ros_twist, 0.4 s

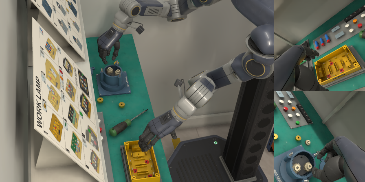R 483 -234 907, 0 0 -100, 92 38 0, 13, tips 15 28 124, 15 66 125, 6 44 74, -10 40 66, -22 39 60. L 425 247 939, 0 0 -100, -100 0 0, 96, tips 15 12 123, 21 -106 124, 4 -106 125, -13 -107 122, -28 -104 102. Base. Camera 794 1168 2146, -21 -68 -70, -96 27 3

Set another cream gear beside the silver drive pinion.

right_twist: {linear: {x: -0.001, y: -0.003, z: -0.021}, angular: {x: 0.00, y: 0.00, z: 0.03}}
right_gripper: {position: 0.012}
right_thumb: {thumb_x: 0.000, thumb_y: 0.000, thumb_z: 0.000}
right_index: {index_x: 0.000, index_y: 0.000, index_z: 0.000}
right_middle: {middle_x: 0.000, middle_y: 0.000, middle_z: 0.000}
right_ring: {ring_x: 0.000, ring_y: 0.000, ring_z: 0.000}
right_little: {little_x: 0.000, little_y: 0.000, little_z: 0.000}
left_twist: {linear: {x: 0.000, y: 0.000, z: 0.000}, angular: {x: 0.00, y: 0.00, z: 0.00}}
left_gripper: {position: 0.096}
left_thumb: {thumb_x: 0.000, thumb_y: 0.000, thumb_z: 0.000}
left_index: {index_x: 0.000, index_y: 0.000, index_z: 0.000}
left_middle: {middle_x: 0.000, middle_y: 0.000, middle_z: 0.000}
left_ring: {ring_x: 0.000, ring_y: 0.000, ring_z: 0.000}
left_little: {little_x: 0.000, little_y: 0.000, little_z: 0.000}
cmd_vel: {linear: {x: 0.000, y: 0.000}, angular: {z: 0.000}}
